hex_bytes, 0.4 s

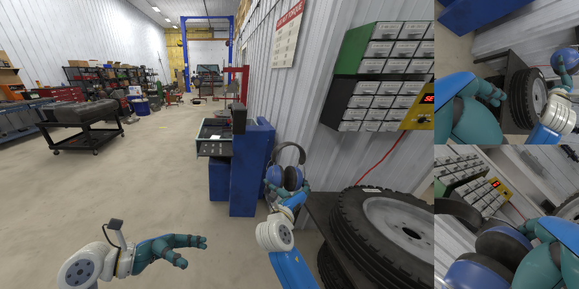R 251 368 424, 0 0 100, 100 0 0, 96, tips 15 -22 117, 21 114 116, 4 113 120. L -58 395 198, 97 -12 -23, -25 -64 -72, 96, tips 15 12 123, 21 -106 124, 4 -106 125. Base. Head 0 27. Camera 1545, 0 45 89, 100 0 0

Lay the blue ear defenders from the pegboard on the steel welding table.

8008018008008008000008008008008008008008008008008008008018008008000008008008008008008008008008009CD8D882A800800
